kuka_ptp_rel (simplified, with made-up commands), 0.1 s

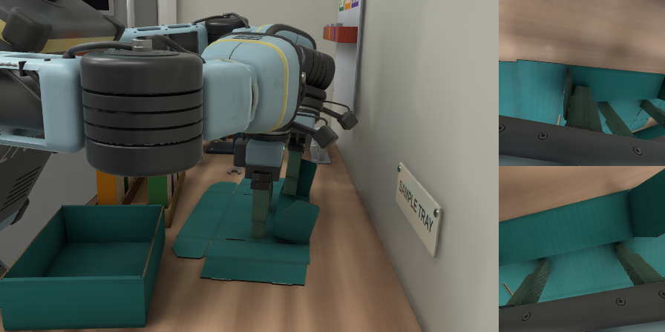R joints 121 24 -89 100 91 -91 80, 480 -65 854, -4 0 -100, -5 -100 0, 95. L joints 130 26 -102 90 -66 67 -126, 524 45 864, -12 -35 -93, -4 -93 36, 0. Torso joints 330. Base. Camera 500 -756 1124, -5 96 -27, 100 6 2

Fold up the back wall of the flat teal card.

R: PTP_REL {A1 0.01, A2 0.01, A3 0.00, A4 0.09, A5 -0.01, A6 0.00, A7 0.08}
R: GRIP(95.3)
L: PTP_REL {A1 1.04, A2 0.40, A3 0.55, A4 0.76, A5 0.68, A6 1.13, A7 0.64}
L: GRIP(5.0)
